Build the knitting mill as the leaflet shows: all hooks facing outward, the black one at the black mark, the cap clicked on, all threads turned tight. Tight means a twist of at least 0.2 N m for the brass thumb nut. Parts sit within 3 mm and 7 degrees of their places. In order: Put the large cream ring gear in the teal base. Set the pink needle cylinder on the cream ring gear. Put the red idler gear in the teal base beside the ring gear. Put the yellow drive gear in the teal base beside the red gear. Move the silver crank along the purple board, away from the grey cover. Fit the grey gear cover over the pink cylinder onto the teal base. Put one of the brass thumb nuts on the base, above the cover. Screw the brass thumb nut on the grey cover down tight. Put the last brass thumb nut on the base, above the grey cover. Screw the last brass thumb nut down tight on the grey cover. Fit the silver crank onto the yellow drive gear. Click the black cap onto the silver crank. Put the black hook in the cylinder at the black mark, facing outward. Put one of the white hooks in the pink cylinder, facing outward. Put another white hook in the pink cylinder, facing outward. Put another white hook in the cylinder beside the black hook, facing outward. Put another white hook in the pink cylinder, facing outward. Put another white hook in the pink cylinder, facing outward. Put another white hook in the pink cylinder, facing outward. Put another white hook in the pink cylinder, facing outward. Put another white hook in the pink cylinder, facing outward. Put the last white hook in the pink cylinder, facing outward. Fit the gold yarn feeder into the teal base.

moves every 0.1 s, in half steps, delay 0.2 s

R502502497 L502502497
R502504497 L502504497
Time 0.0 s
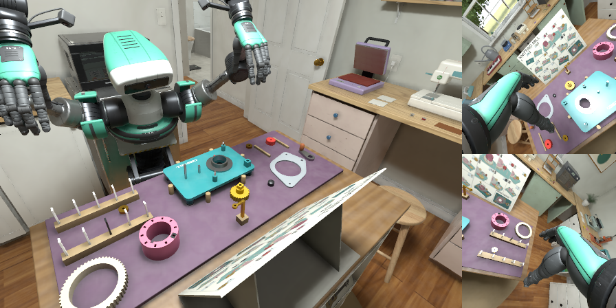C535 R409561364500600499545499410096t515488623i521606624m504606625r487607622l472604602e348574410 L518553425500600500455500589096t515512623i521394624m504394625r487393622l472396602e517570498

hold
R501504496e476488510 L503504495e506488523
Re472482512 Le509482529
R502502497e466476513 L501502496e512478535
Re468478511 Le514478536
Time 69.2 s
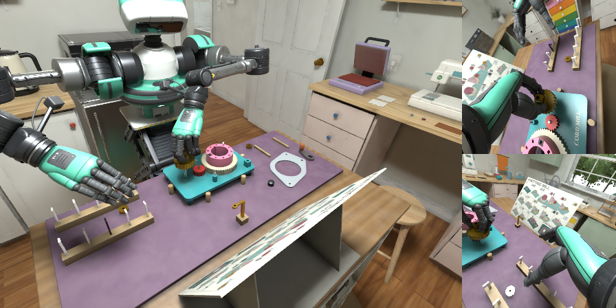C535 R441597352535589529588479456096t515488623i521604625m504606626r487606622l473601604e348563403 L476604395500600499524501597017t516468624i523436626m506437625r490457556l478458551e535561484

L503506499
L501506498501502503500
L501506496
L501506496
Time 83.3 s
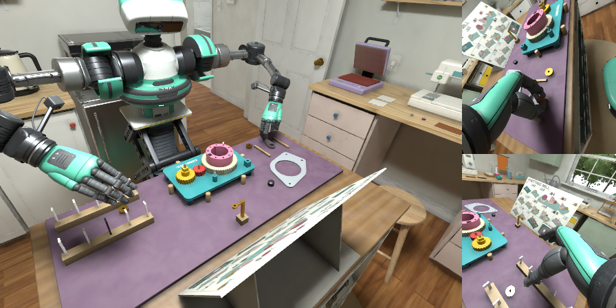C535 R441597352535589529588479456096t515488623i521604625m504606626r487606622l473601604e348563403 L547628471500600500531500595008t515466624i524443625m507442625r490457556l478459551e540571569

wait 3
L502504497t502485495i498508497m499508496
Lt501495499i499503499m500503499
Lt500501500i500499500m500499500
Lt500501500i500498500m500498500
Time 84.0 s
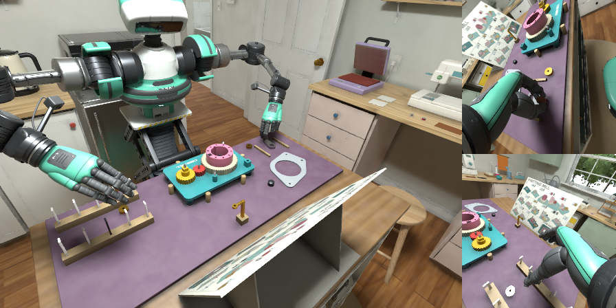C535 R441597352535589529588479456096t515488623i521604625m504606626r487606622l473601604e348563403 L548629471500600500531500595009t515466624i524444625m507441625r490457556l478459551e540571569

Lt500501500i500498500m500498500
Lt500502500i500498500m500497500
Lt500505500i500493500m500494500r500501501l500501501
Lt500507500i500491500m500492500r500501502l501502503
Lt500505500i499492500m500494500r500502506l501502505
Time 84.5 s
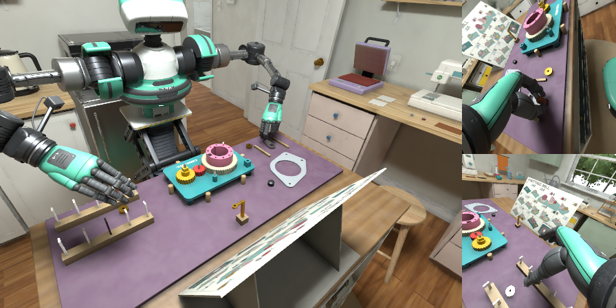C535 R441597352535589529588479456096t515488623i521604625m504606626r487606622l473601604e348563403 L547629471500600500531500595014t515469624i525441625m507439625r490457556l478459551e541571569

Lt500502500r500501504
Lr500501506
Lm499500500r500501505l500500502
hold
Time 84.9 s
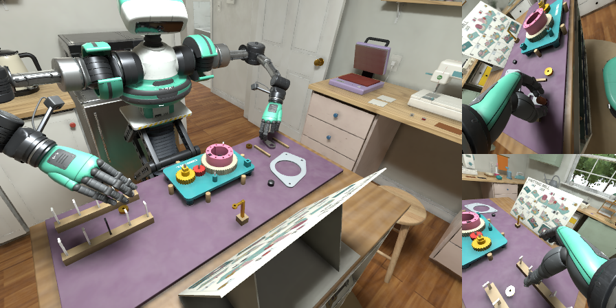C535 R441597352535589529588479456096t515488623i521604625m504606626r487606622l473601604e348563403 L547629471500600500531500595028t515475624i524432625m507432625r490459560l479461555e541571569

Ll500500502
Lr500500501
Lr500500501l500500502
L504498498
L504488498
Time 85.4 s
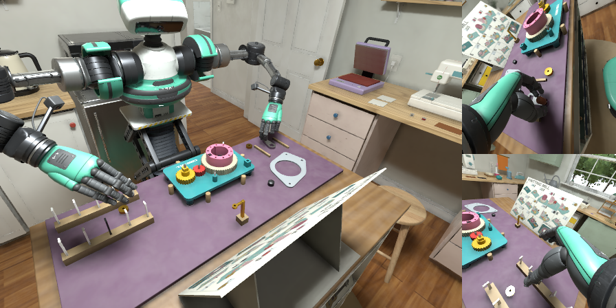C535 R441597352535589529588479456096t515488623i521604625m504606626r487606622l473601604e348563403 L547629471500600500531500595028t515475624i524432625m506431625r490460565l478461558e541571569

L504474491
L504460481
L504464462
L506480438
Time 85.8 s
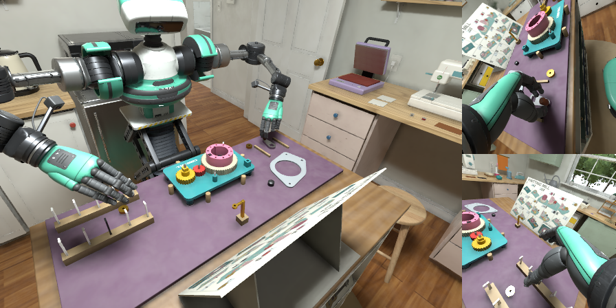C535 R441597352535589529588479456096t515488623i521604625m504606626r487606622l473601604e348563403 L548625470500600500531500595028t515475624i524432625m506431625r490460566l478461559e541571569

L508500428
L508514435
L506520453
L503516471
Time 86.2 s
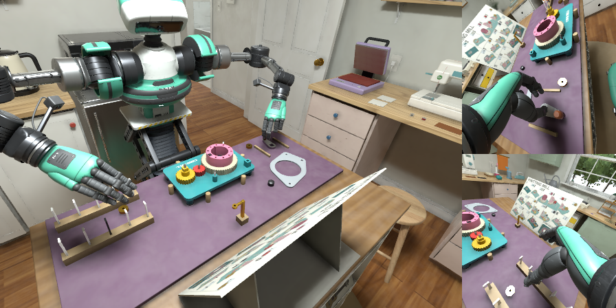C535 R441597352535589529588479456096t515488623i521604625m504606626r487606622l473601604e348563403 L548621459500600500531500595028t515475624i524432625m506431625r490460566l478461559e545572560

L504510483
hold
L503504495
hold
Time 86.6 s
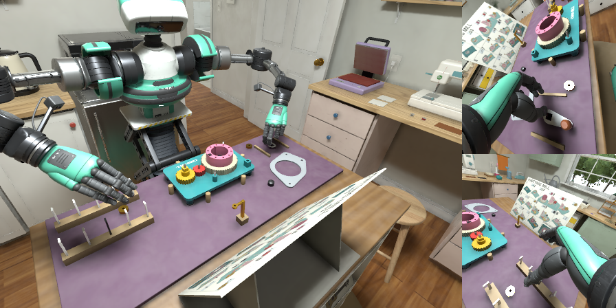C535 R441597352535589529588479456096t515488623i521604625m504606626r487606622l473601604e348563403 L549624454500600500531500595028t515475624i524432625m506431625r490460566l478461559e548574554

hold
Lt500501501i500498501m500501500
Lt500509502i499489503m500508496
Lt500522502i496476502m499521478
Lt501531499i493469498m500523461
Lt501529497i493474496m500514459
Lm501505471
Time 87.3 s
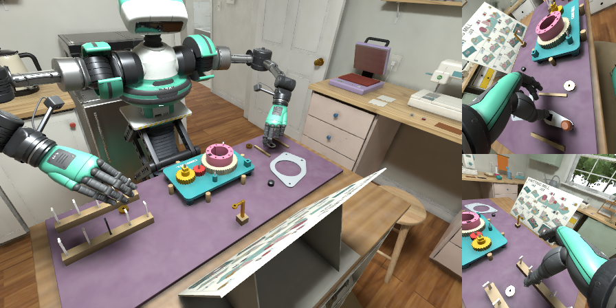C535 R441597352535589529588479456096t515488623i521604625m504606626r487606622l473601604e348563403 L549624453500600500531500595042t515488627i522415628m505447612r490460566l478461559e548574554

Lm501500488
Lm500501495
hold
L505504493500502500500t499495501i499510501
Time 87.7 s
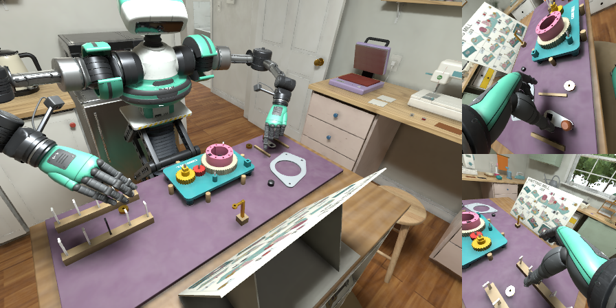C535 R441597352535589529588479456096t515488623i521604625m504606626r487606622l473601604e348563403 L549624453500600500531500595071t515512623i516394624m506456576r490460566l478461559e548574554

L503506485500508500500t499490501i499516501m500500499
L505508472500518500500t500487501i500516497
L505510457500530500500t500488499i500513489
L508514442500540500500t500489494i501512483
L510518429500550500500t500488486i501510486
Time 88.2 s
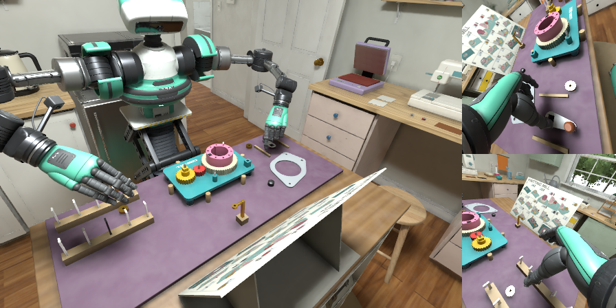C535 R441597352535589529588479456096t515488623i521604625m504606626r487606622l473601604e348563403 L549624451500600500537500593054t515503624i515410624m506456574r490460566l478461559e549575551

L509520419500558500500t501489484i502510493e510508405
L509520412500564500500t501491487i501508498
L511518410500562500500t501489494i500505500
L511518413498558499500t500498500i500501500
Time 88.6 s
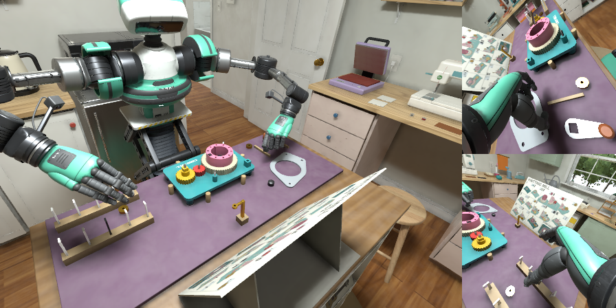C535 R441597352535589529588479456096t515488623i521604625m504606626r487606622l473601604e348563403 L550627439499600500565500576031t516487613i516424608m506456574r490460566l478461559e551579531

L512520426499548497500t500496499i501506499m500500498r500500498l501500499
L514526441499536497500t500498499i500501500m501500500r499500500l501500500
L513528463499522497500i500501500m500500501r500500501
L512526479m500500501r500500501l500500501
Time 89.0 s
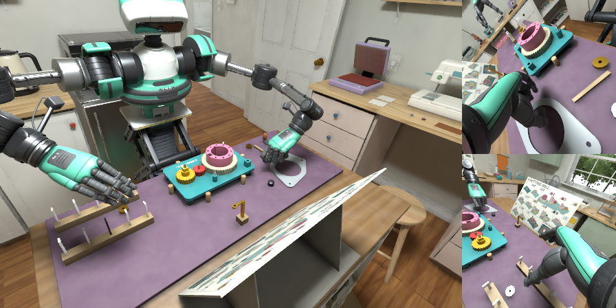C535 R441597352535589529588479456096t515488623i521604625m504606626r487606622l473601604e348563403 L551630423499600500590501544022t516480608i517430608m506456574r490460566l478461559e546581502

L511520491t500497499i500504499m500500499r500500499l500500499
L510514492t501499500i500499500m500501500r500500499l500500501
Li500499500m500500501r500501500
Lm500500501r500500501l500500501
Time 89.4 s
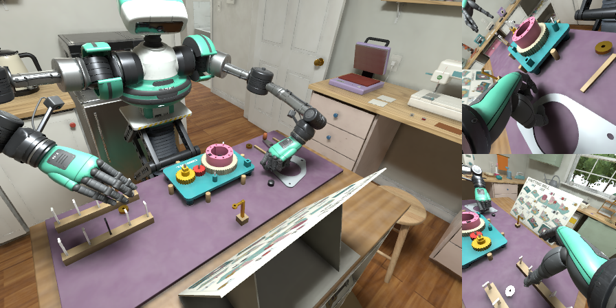C535 R441597352535589529588479456096t515488623i521604625m504606626r487606622l473601604e348563403 L551635419500600500594500535018t516477606i517431607m506456574r490460566l479461559e541582493

Lt500500501
hold
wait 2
L506504492
hold
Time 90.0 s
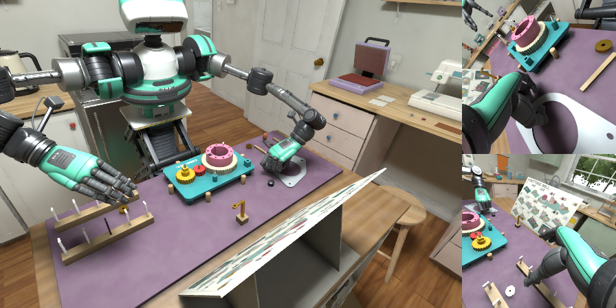C535 R441597352535589529588479456096t515488623i521604625m504606626r487606622l473601604e348563403 L551635419500600500594500535017t517476607i517431607m506457575r490460566l478461560e541583493

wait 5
L507508493
L507512493502502501500
L507518493
L507520493
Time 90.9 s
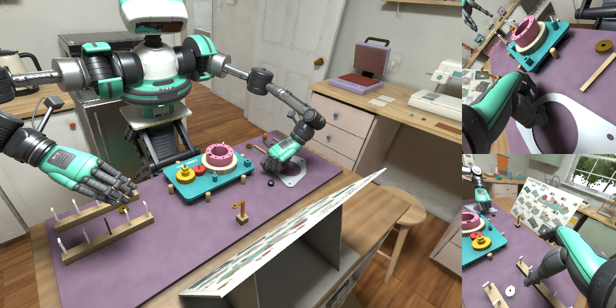C535 R441597352535589529588479456096t515488623i521604625m504606626r487606622l473601604e348563403 L551635419500600500593500535017t517476607i517431607m506457575r490460566l478461560e541583493

L507518493
L508512491
L508508491
hold
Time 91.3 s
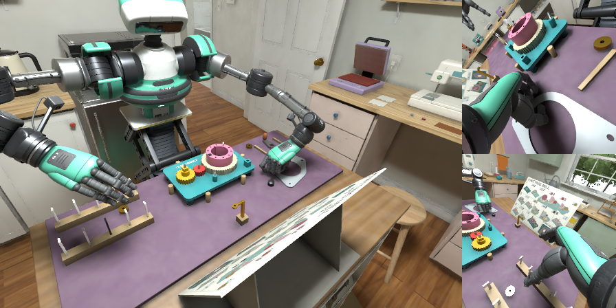C535 R441597352535589529588479456096t515488623i521604625m504606626r487606622l473601604e348563403 L551638419500600500594500535017t517476607i517431607m506457575r490460566l478461560e540584493

hold
Lt500497499i500502500
Lt500491500i501508501
Lt500488500i501511501
Lt500499499i500501499m500500499r500500499l501500499
Lt500498498i500501498m500500497r500500497l501500498
